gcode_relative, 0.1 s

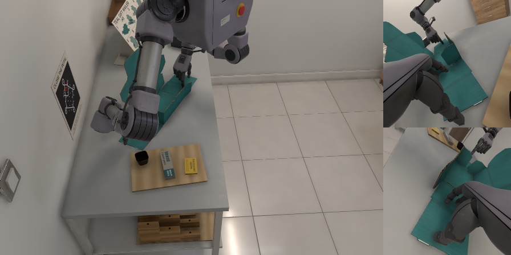R 275 -163 16, 0 0 -100, -23 97 0, 46, tips 15 5 124, 24 88 125, 5 43 73, -11 40 64, -27 38 58. L 180 301 65, 4 -15 -99, -24 96 -16, 70, tips 15 11 123, 26 -103 125, 5 -44 74, -11 -40 66, -27 -37 59. Base. Camera -653 885 1110, 45 -53 -72, -77 -64 -2

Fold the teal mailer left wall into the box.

T1 G91 G1 X0.0 Y0.0 Z0.0 A0.0 B0.0 C0.0 S45.0
T2 G91 G1 X0.0 Y0.0 Z0.0 A0.0 B0.0 C0.0 S70.6
